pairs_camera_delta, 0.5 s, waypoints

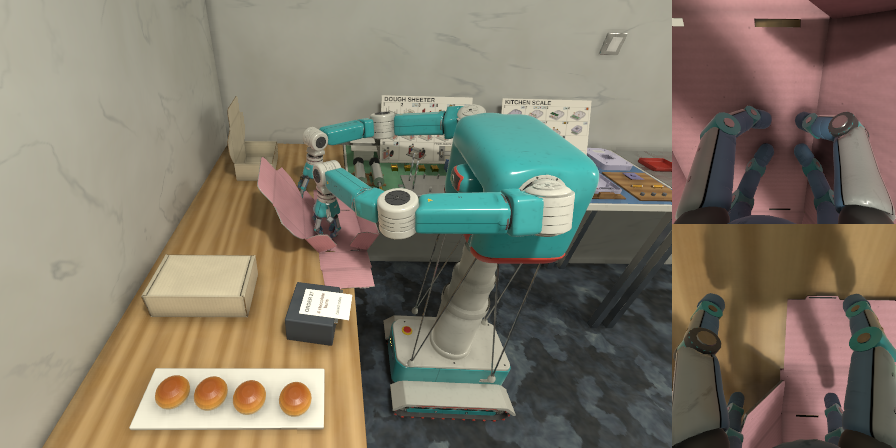R -86 -122 1307, -6 81 58, 78 40 -47, 126, tips 0 -73 123, 72 0 123, 0 73 123, -72 0 124. L -32 24 1122, -3 81 59, -61 45 -65, 33, tips 0 23 123, 25 0 123, 0 -23 123, -23 0 123. Base. Camera 692, 3 -81 -59

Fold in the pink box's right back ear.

R: position x=+24 y=+1 z=+4 rotation rx=+0.2 ry=-0.1 rz=-0.7 thumb thumb_x=+0 thumb_y=+0 thumb_z=+0 index index_x=+0 index_y=+0 index_z=+0 middle middle_x=+0 middle_y=+0 middle_z=+0 ring ring_x=+1 ring_y=+0 ring_z=+1 | L: position x=+5 y=+11 z=+10 rotation rx=-0.3 ry=+0.4 rz=-0.5 grip=+3 thumb thumb_x=+0 thumb_y=+1 thumb_z=+0 index index_x=+2 index_y=+0 index_z=+1 middle middle_x=+0 middle_y=-2 middle_z=+1 ring ring_x=-2 ring_y=+0 ring_z=+0 | base forward=+0 left=+0 turn_left=+0.0
